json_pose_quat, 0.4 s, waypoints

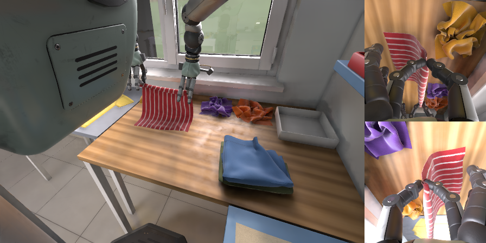R 597 -59 142, 1 9 -100, -100 2 -1, 0, tips 0 -11 146, 23 77 145, 0 5 148, -23 89 140. L 599 195 172, 1 -10 -99, 100 -2 1, 0, tips 0 11 145, 23 -78 145, 0 -5 147, -23 -77 145. Base. Camera -86 -279 482, 76 30 -58, 33 -94 -5
{"right": {"position": [0.597, -0.059, 0.142], "rotation": [0.038, -0.699, 0.713, 0.028], "gripper": 0.000, "thumb": [0.000, -0.011, 0.146], "index": [0.023, 0.077, 0.145], "middle": [0.000, 0.005, 0.148], "ring": [-0.023, 0.089, 0.140]}, "left": {"position": [0.599, 0.195, 0.172], "rotation": [0.040, 0.712, 0.700, -0.034], "gripper": 0.000, "thumb": [0.000, 0.011, 0.145], "index": [0.023, -0.078, 0.145], "middle": [0.000, -0.005, 0.147], "ring": [-0.023, -0.077, 0.145]}, "base": [0.000, 0.000, 0.000]}

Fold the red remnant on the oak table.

{"right": {"position": [0.597, -0.059, 0.138], "rotation": [0.040, -0.703, 0.710, 0.031], "gripper": 0.001, "thumb": [0.000, 0.020, 0.125], "index": [0.023, 0.079, 0.145], "middle": [0.000, -0.041, 0.110], "ring": [-0.023, 0.090, 0.140]}, "left": {"position": [0.598, 0.193, 0.167], "rotation": [0.038, 0.714, 0.698, -0.038], "thumb": [0.000, -0.021, 0.126], "middle": [0.000, 0.038, 0.112]}}
